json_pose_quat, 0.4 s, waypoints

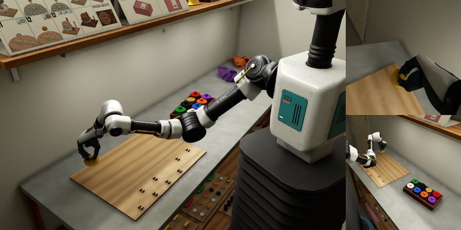R 587 -476 112, 0 -1 -100, 81 -58 0, 10, tips 15 33 124, 24 58 125, 6 58 124, -10 40 58, -21 40 54. Base. Camera 738 444 792, -43 -75 -50, -86 50 -1
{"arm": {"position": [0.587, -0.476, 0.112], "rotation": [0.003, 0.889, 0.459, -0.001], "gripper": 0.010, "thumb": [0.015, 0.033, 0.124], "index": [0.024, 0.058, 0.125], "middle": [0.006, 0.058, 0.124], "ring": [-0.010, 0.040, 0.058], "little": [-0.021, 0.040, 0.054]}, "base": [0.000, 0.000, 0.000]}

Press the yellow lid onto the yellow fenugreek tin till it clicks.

{"arm": {"position": [0.555, -0.473, 0.127], "rotation": [0.001, 0.890, 0.457, -0.002], "gripper": 0.000, "thumb": [0.017, 0.052, 0.117], "index": [0.022, 0.047, 0.121], "middle": [0.006, 0.050, 0.120], "ring": [-0.010, 0.041, 0.057], "little": [-0.021, 0.041, 0.052]}}
